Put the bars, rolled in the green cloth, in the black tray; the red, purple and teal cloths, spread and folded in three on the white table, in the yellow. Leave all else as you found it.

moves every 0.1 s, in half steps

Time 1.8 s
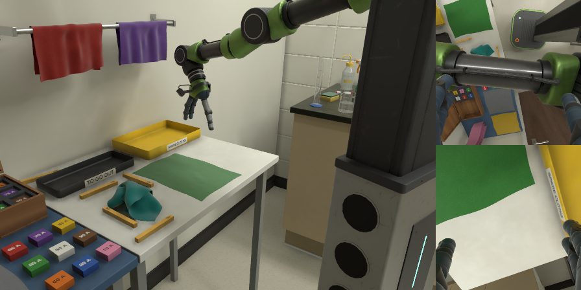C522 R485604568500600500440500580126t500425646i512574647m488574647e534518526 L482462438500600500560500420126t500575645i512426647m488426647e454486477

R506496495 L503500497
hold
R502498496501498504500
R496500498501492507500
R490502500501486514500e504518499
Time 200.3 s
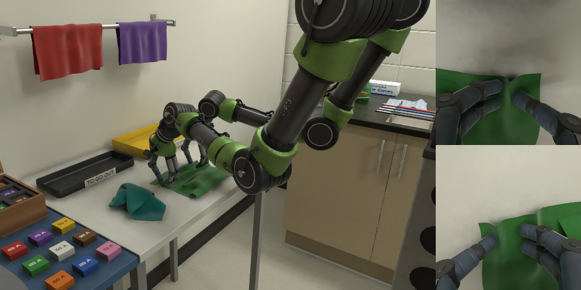C522 R483634543499600500579501439024t500479645i512520646m488520646e577588501 L459635509500600500417500556006t500510641i512487644m488487644e525586430

R505502496t500520492i500484495m500484495 L503498497t500487495
R505500496t500518492i500485495m500485495 L503498497t500513506i500492504m500492504
Rt500509497i500491498m500491498 Lt500519508i500488505m500488505
Rt500500502i500498501m500499501 Lt500519507i500488504m500487504
Rt500496504i500501502m500502502 Lt500507502i500494501m500494501
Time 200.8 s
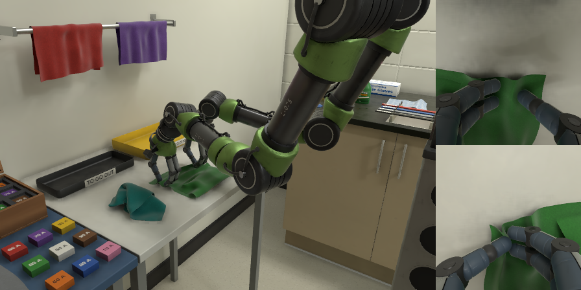C522 R483635542500600500579500439000t500495640i512508643m488507643e578588500 L460634509500600500417500556023t500521646i512481647m488481647e525586429

Rt500495504i500502502m500503502 Lm500498500
Rt500495503m500503502 L502498499i500501500m500501500
Rt500497502i500502501
Rt500498501i500502501
Rt500498501m500501501 Lt500499500
hold
Rm500501501
L500500500
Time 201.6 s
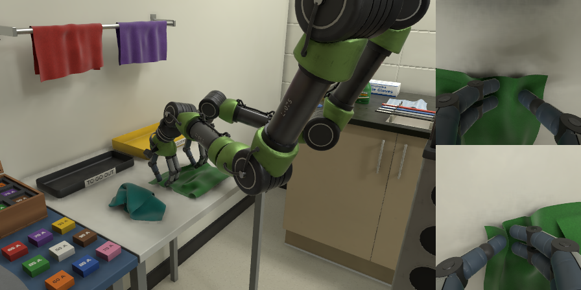C522 R483635542500600500579500439004t500489644i512510645m488511645e578588500 L460634509500600500417500556022t500520646i512481647m488481647e525586429

Rt500498501i500502501
Rm500502501 L498500501
L498500501
L497502503
L497500503
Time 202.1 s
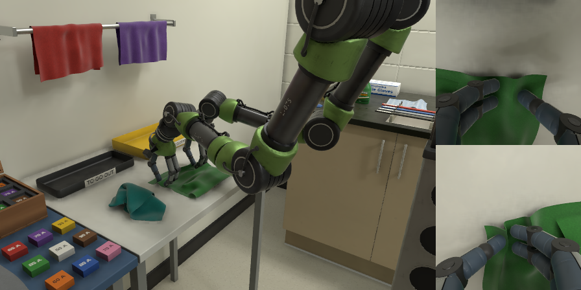C522 R483635542500600500579500439006t500488644i512511646m488511646e578588500 L459634509500600500417500556022t500520646i512481647m488481647e525585430

L498496501
Rt500498501 L498490501499500498500
L500486500497500497500t500501500
L500486500t500502500i500498500m500498500
L501490502t500501500i500499500m500500499
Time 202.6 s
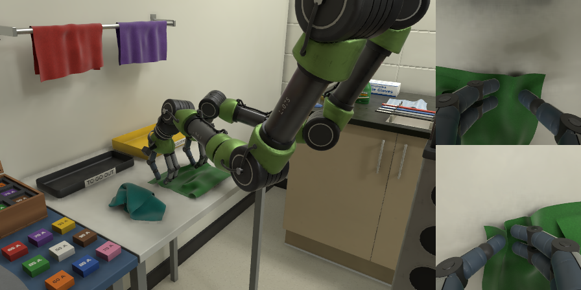C522 R483634542500600500579500439006t500488644i512511646m488511646e578588501 L459633510502600499417502556023t500521646i512480647m488480647e524585431

L500494503t500504500i500495500m500496500
Lt500501500i500499500m500499500
L500498503t500506500i500494500m500494500
Lt500501500i500499500m500499500
L501498502t500506500i500494500m500493500
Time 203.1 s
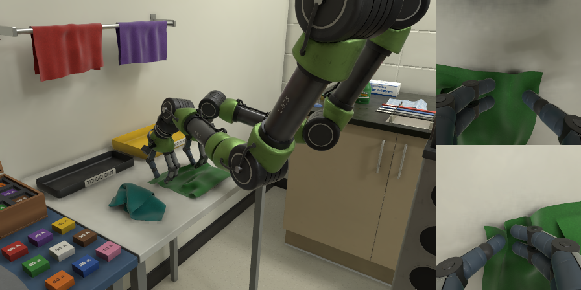C522 R483634542500600500579500439007t500488645i512511646m488511646e578588500 L458632510502600499417502555032t500525646i512476647m488476647e523584432

L501498502t500501500i500499500m500499500
L501498502t500506500i500493500m500493500
hold
hold
hold
hold
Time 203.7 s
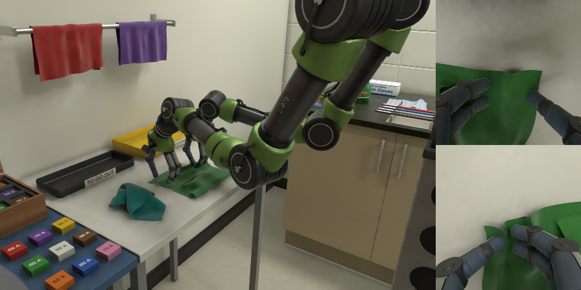C522 R483634542500600500579501439007t500488645i512511646m488511646e578588500 L458632511502600499417502555045t500532646i512469647m488469647e523584432

hold
L502502499
L502504499
L502508499
L502510499
L502510499
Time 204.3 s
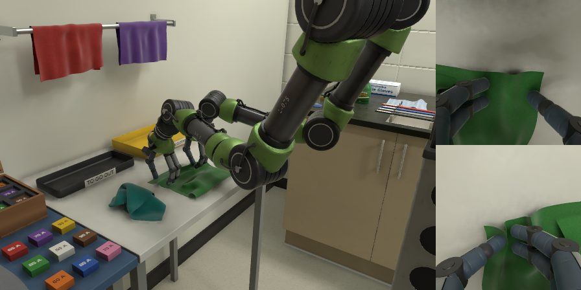C522 R483634542500600500579501439007t500488645i512511646m488511646e578588500 L459634511502600498417502555045t500532646i512469647m488469647e523584432

L500508500
L500506500
Lt500501500
hold
Lt500502500
hold
Lt500501500i500502500m500501500
hold
L503502497t500499500
Lt500496499i500504499m500504499
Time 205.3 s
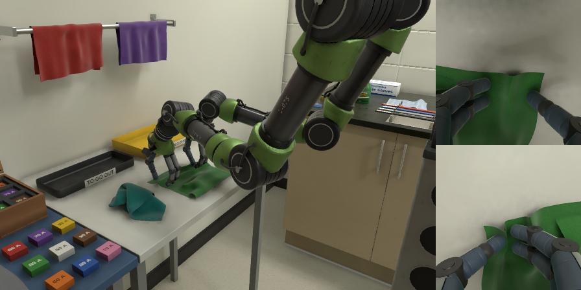C522 R483634542500600500579501439007t500487645i512511646m488511646e578588501 L458634511501600499417502555043t500531645i512470647m488470647e523584432

Lt500493499i500505499m500505499
L503502497t500490498i500508498m500508498
Lt500490498i500508498m500508499
L503500497t500491498i500508498m500508499
L503500497t500496500i500505500m500504500
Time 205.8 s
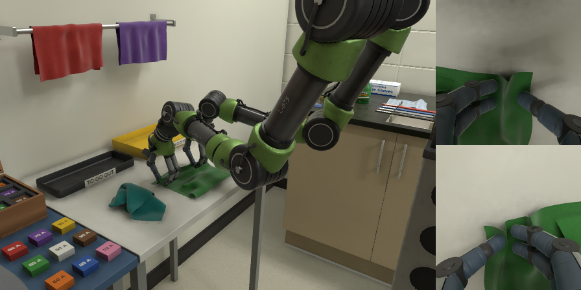C522 R483634542500600500579500439007t500487645i512512646m488512646e578588500 L459635511502600499417502555021t500518643i512480644m488480645e523584432

Lt500499501i500502501
L503498497t500501502m500500501
Lt500502501i500499501
L503500497t500504501i500497501m500498501
Lt500506502i500496501m500496501
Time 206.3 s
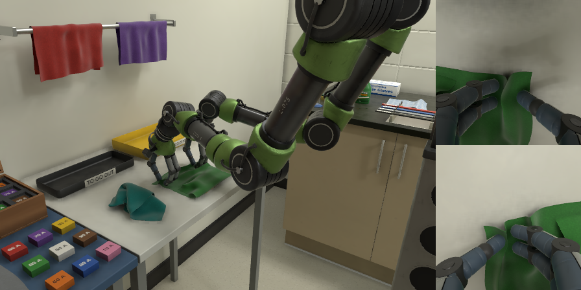C522 R483634542500600500579501439007t500487645i512512646m488512646e578588500 L459635510502600499417502555022t500519644i512480646m488480646e524584431

Lt500506502i500496501
Lt500506502i500496501
Li500499500m500500501
L502502499m500501500
Lt500503501i500501500m500501500
L503502497t500498500i500502500m500503499
Lt500493498i500506498m500506498
Lt500488496i500509497m500510497
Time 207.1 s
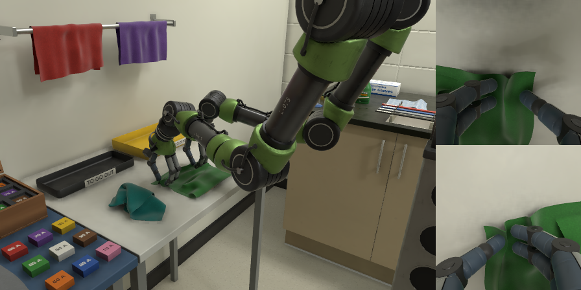C522 R483634542500600500579501439007t500487645i512512646m488512646e578588501 L459634510501600499417502555024t500521645i512479646m488480646e524585431

Li500508498
L502500499t500490497i500508498m500508498
Lt500495499i500505499m500504499
L503498497i500503500m500503500
Lt500501502i500500501m500500501
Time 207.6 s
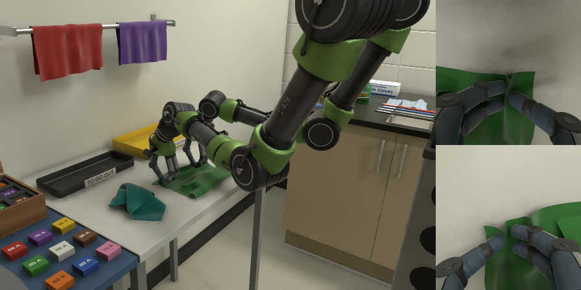C522 R483634542500600500579500439007t500487645i512512646m488512646e578588500 L459635510502600499417502555002t500508641i512489643m488489643e524585431

Lt500503503i500499502m500499502
Lt500504503i500498502m500498502
Lt500509503i500494502m500493502
Lt500509502i500494501
Lt500509502i500494501
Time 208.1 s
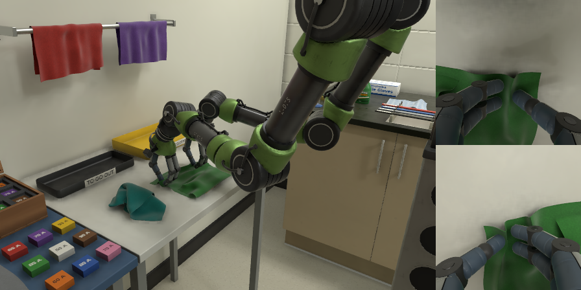C522 R483634542500600500579501439007t500487645i512512646m488512646e578588500 L460635510502600499417502555013t500515644i512485646m488484646e524585431

Lt500508502i500497501
hold
Lt500505501
Lt500504501
L502502499
Rt500498501i500502501m500502501 L502498499
L502494499501500502500t500502501
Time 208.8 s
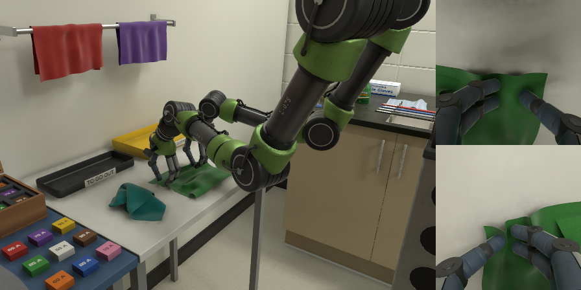C522 R483634542500600500579501439007t500487645i512512646m488512646e578588501 L460634510501600499417502555022t500521646i512482647m488482646e524585431

L503490500503500503500
R503502497t500499501i500501501 L503488500t500499500i500499500m500498500
L503488500t500498499
Rt500501500i500499500m500499500 L503492500t500499499i500498500m500497500
R503502497499498498500t500504499i500497499m500496499 L503494500
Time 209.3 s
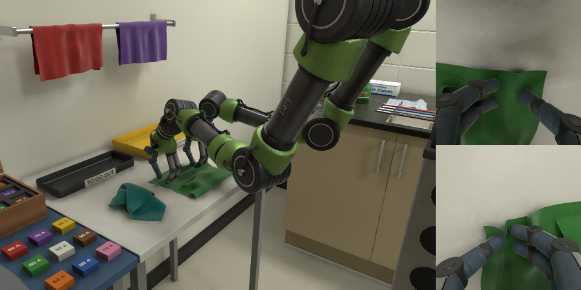C522 R483634542499600500579501439008t500487645i512512646m488512647e578588500 L460632510500600500417500556024t500521646i512481647m488480646e525585430

Rt500508497i500494498m500493498 L504496502t500502500i500497500m500498500
Rt500511495i500491496m500491496 L504496502m500498500
Rt500515493i500488495m500488495 L504496502t500503500i500497500m500497500
Rt500521488i500483492m500482491 Lm500498500
Rt500522486i500481490m500482490 L503496500
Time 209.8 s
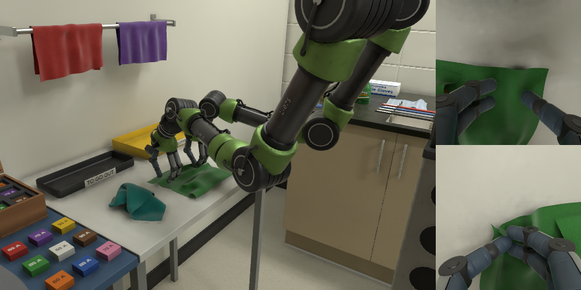C522 R483635542500600500580500439000t500496642i512506644m488505644e578588501 L460632511500600500417500556030t500524646i512477647m488477647e525585431

Rm500482491 Lt500502500i500498500m500498500
Ri500482491 L503498500
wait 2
Rm500484491
R502496499
R502490499 L502498499
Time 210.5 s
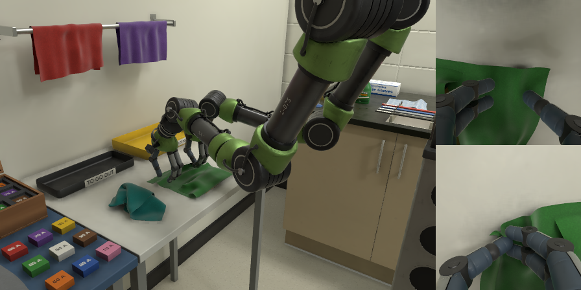C522 R483634542500600500580500439000t500496641i512505644m488503643e578588501 L461632511500600500417500555034t500526646i512475647m488475647e525585431

R502482499 L503498500
R502474499i500482491 L503496500
R500468497
R502466496 L504496499
R500468497
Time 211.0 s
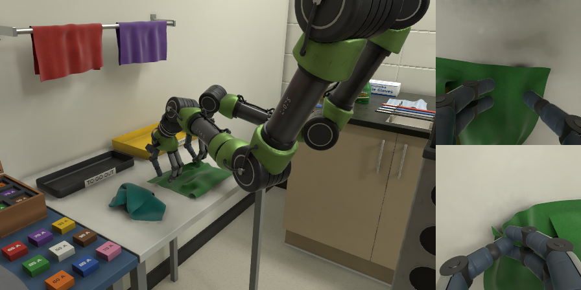C522 R483629542500600500580500439000t500498641i512505644m488501643e577587501 L461631511500600500417500555034t500526646i512475647m488475647e525585431

R502476499
R502484499t500519488 L502498499
hold
hold
hold
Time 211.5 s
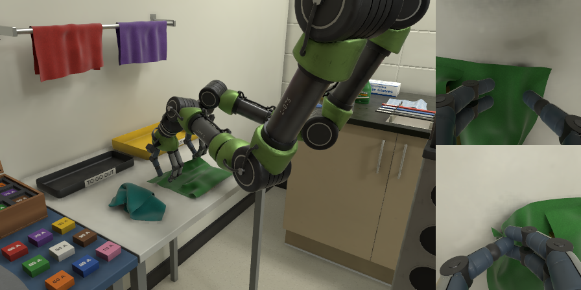C522 R484626542500600500580500439000t500498641i512504644m488501643e577587501 L461631511500600500417500555034t500526646i512475647m488475647e525585431

hold
hold
R500498500 L502496496501498502500t500502500i500498500m500498500
Rt500514492i500487494m500490495 L502492493501496502500t500504500i500496500m500496500
R497498503t500502500i500498499m500501500 L501486486501494502500
R498498504t500490504i500508502m500511503 L500482482501492502500t500503500i500497500m500497500
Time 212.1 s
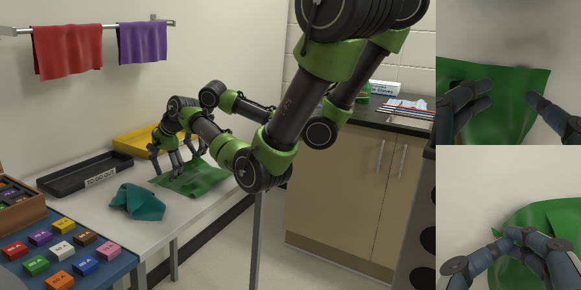C522 R483626542500600500580500439000t500497641i512505644m488503644e577587501 L461630510499600500415499553040t500530646i512472647m488472647e525586430

R497496505t500485504i500512502m500514503 L501478476503490503500t500503500i500497500m500497500
R497496505t500485505i500510502m500510503 L501476473503488503500t500503500i500496500m500497500
R498496504t500487502i500510501m500510501 L502474470503488503500t500504500m500496500
R500496503t500495501i500505501 L502476467501486502500i500497500
R502492499t500494500i500506500m500508500 L504474463501484502500t500504500i500496500m500496500
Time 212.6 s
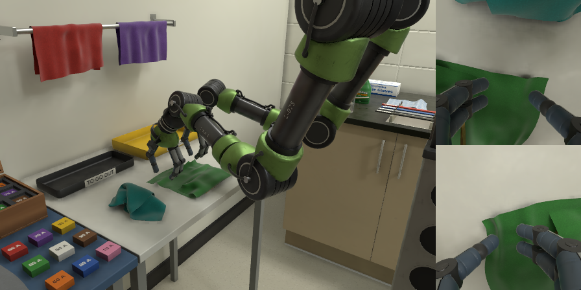C522 R482626543500600500579500439021t500480646i512518647m488517646e575587502 L461625504497600502411497545049t500534646i512468647m488468647e528587426

R503488495t500498500i500503500m500505500 L505472459501482502500
R507482489t500494500i500506500m500507501 L509470451501478502500t500504500i500495500m500495500
R509478485t500497500i500504500m500503500 L511468447501474502500
R509474480t500493500i500507500m500507500 L513468440501470502500t500505500i500495500m500495500
R511472476t500497500i500503500m500503500 L515470439503468500500
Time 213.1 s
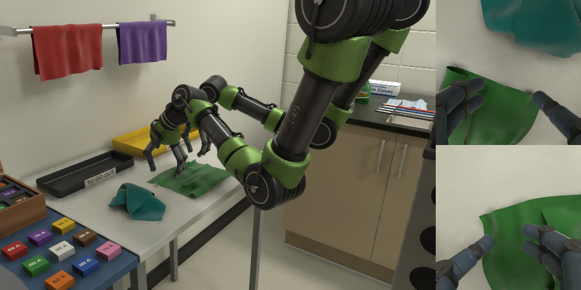C522 R484622541500600500579500439035t500473646i512526647m488525647e576587501 L463618493496600503404495528060t500539646i512462647m488462647e531590421

R511474473500498500500t500493500i500507500m500507500 L515474439503468500500t500505500i500495500m500495500
R513478471t500497500i500503500m500503500 L513476443503470500500
R513486469500498500500t500493500i500507500m500508500 L509482448501470502500t500504500i500496500m500496500
R516492466500498500500t500497500i500503500m500503500 L507488455501472502500t500504500i500496500m500496500
R517500458t500493500i500508500m500508500 L505492459501472502500
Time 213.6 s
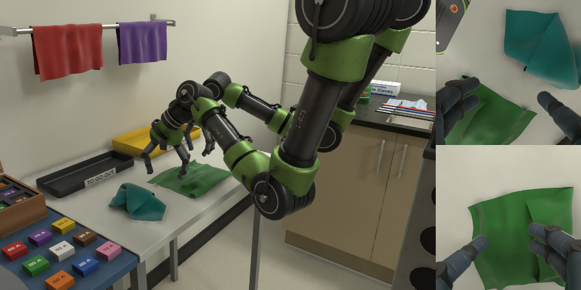C522 R486618534500600500580500440049t500466646i512532647m488532647e579588499 L465614482494600504400494505071t500545646i512457647m488457647e535592415

R519506451500496500500t500497500i500503500m500503500 L504494463503472500500t500503500i500496500m500496500
R522510441500496500500t500492500i500508500m500508500 L504494463503470500500
R524514434500496500500t500497500i500503500m500503500 L505496465503470500500t500503500i500497499m500497500
R524514431500496500500t500492500i500508500m500508500 L503496466503472500500
R524516431500496500500t500497500i500504500m500504500 L502496470503474500500t500503500i500497500m500497500
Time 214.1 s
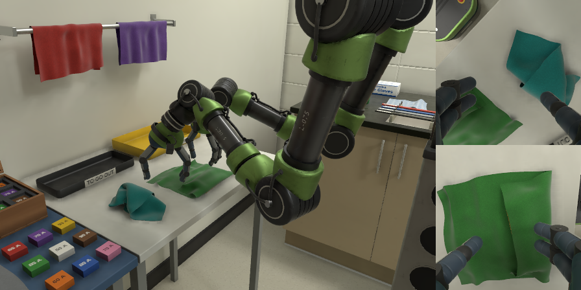C522 R491621521500600500582500443065t500458646i512540647m488540647e585591494 L465613474493600506402494483078t500548646i512453646m488453647e536593412

R522514435500496500500t500492500i500508500m500508500 L501496473503476500500i500498500
R520512445500496500500t500496500i500504500m500504500 L502496477501480502500t500503500i500497500m500497500
R516510456t500492500i500508500m500508500 L502498483501484502500
R512508470 L501498489500488500500
R507504484
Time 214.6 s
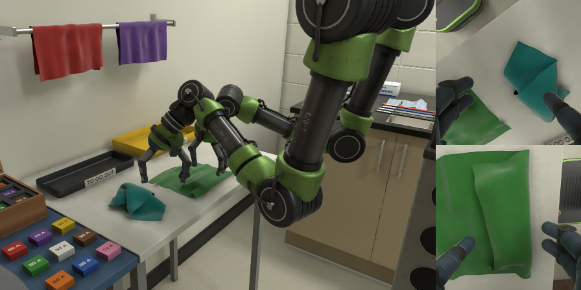C522 R494624511500600500583500445083t500449646i512549647m488549647e591592490 L465613470491599506405494470084t500551646i512450647m488450647e537593411

hold
hold
R502498499
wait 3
R502506499 L501498494501496502500
R502512499500498500500 L495498488503492500500
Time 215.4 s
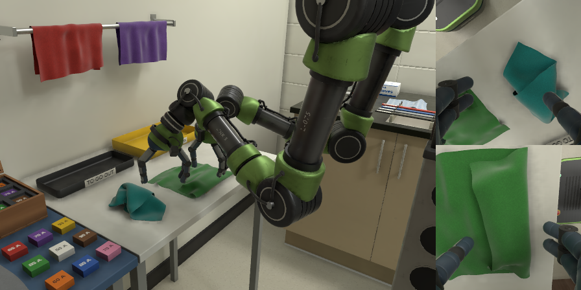C522 R494624510500600500583500445085t500449646i512550647m488550647e591592490 L465613470491599506405494469084t500551646i512450647m488450647e537593411

R503524500 L488496479502484499500
R501532502 L482496471502478499500
R500540500500498500500 L477494465502474499500
R500540500 L477494462502472499500
R502534499 L478494464502472499500
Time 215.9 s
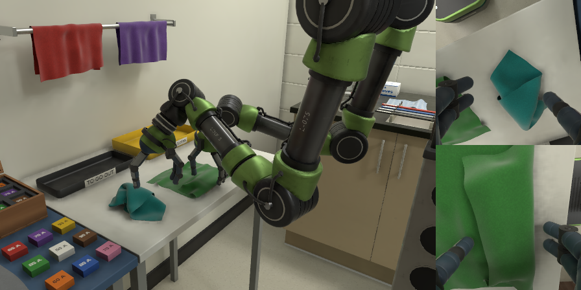C522 R494632510500600500584500446085t500449646i512550647m488550647e592593490 L460612463491599506412495453084t500551646i512450647m488450647e535593411

R503524500t500502500i500497500m500497500 L481496467502474499500
R503514500t500501500i500499500m500498500 L483496473502480499500
Rt500505500i500496500m500495500 L487498477502484499500
R500500500t500503500i500496500m500496500 L489498480502486499500
Rt500503500m500495500 L489498480500486500500
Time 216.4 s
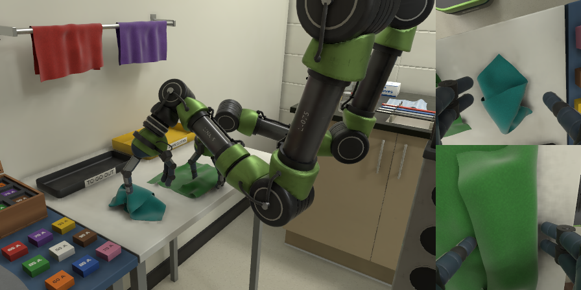C522 R494634510500600500584500446077t500452646i512546647m488546647e593593490 L457612458492599506420497440084t500551646i512450647m488450647e533592411

Rt500504500i500496500m500495500 L489498480500488500500
Ri500496500m500495500 L490498482500488500500
R500498500t500504500i500495500m500495500 L490498482502488499500
Rt500504500i500495500m500495500 L492498484502490499500
Rt500504500i500495500m500495500 L493500488500492500500
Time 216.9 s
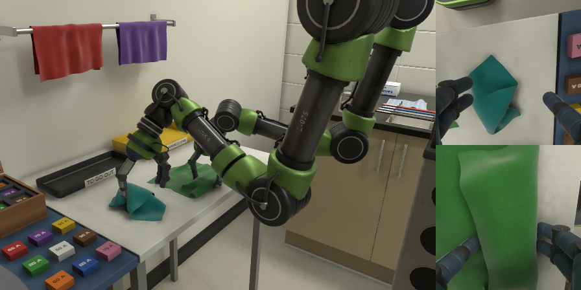C522 R493634511500600500584500446065t500457646i512540647m488539647e593593490 L454612454492599506425498434084t500551646i512450647m488450647e532592411

Rt500508500i500495500m500495500 L494500489500494500500
Rt500505500i500495500m500495500 L496498493500494500500
Rt500505500i500495500m500496500 L498498494
Rt500502499i500498499m500498499
Rt500506498i500496499m500496499
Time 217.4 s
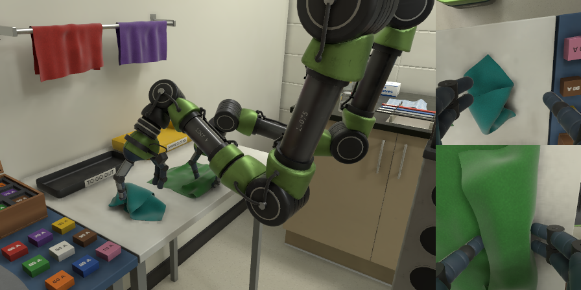C522 R493634511500600500584500446054t500464646i512535647m488534646e593593490 L453612453492599506427498431084t500551646i512450647m488450647e531592411

Rt500509498i500494499m500493499
hold
Rt500507499i500495499m500493499
Rt500505500i500496500m500495500
Rt500504500
Rt500503500i500497500m500497500 L504498499
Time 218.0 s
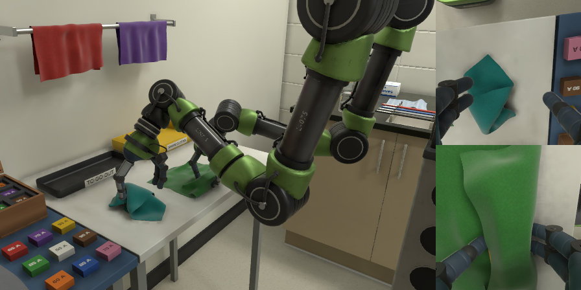C522 R493634511500600500584500446048t500467645i512533647m488532647e593593490 L453612453492599506427498431084t500551646i512450647m488450647e531592411

R503496500t500502500i500498500
Rm500498500
Rt500502500
Rt500502500
Rt500501500i500499500m500498500
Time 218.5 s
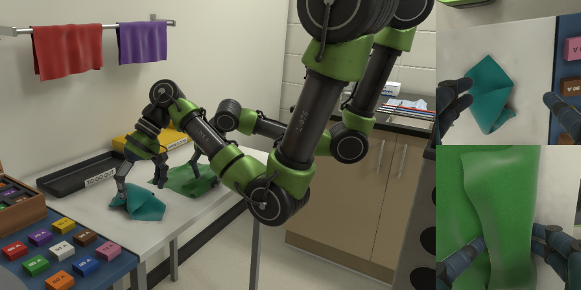C522 R494634511500600500584500446049t500466646i512533647m488532647e593593490 L453612453492599506427498431084t500551646i512450647m488450647e532592411

hold
Rt500505499i500497499m500496499
Rt500508499i500494499m500494499
Rm500493499
Rt500508498i500494499
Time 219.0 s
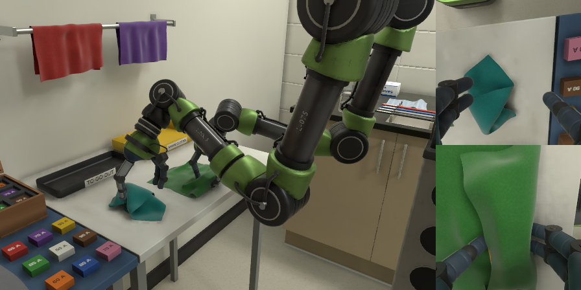C522 R494634511500600500584500446047t500467646i512532647m488531647e593593490 L453612453492599506427498431084t500551646i512450647m488450647e532592411

Rt500508498i500493499
hold
hold
R503498500500502500500
R501498502500506500500
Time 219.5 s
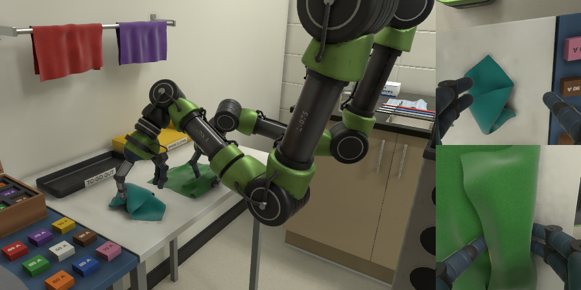C522 R494634511500600500584500445047t500468645i512532647m488531647e593593490 L453612453492599506427498431084t500551646i512450647m488450647e532592411

R501498502500512500500
R498498501500518500500
R498498501501526502500
R500498503501530502500
R498498504501536502500
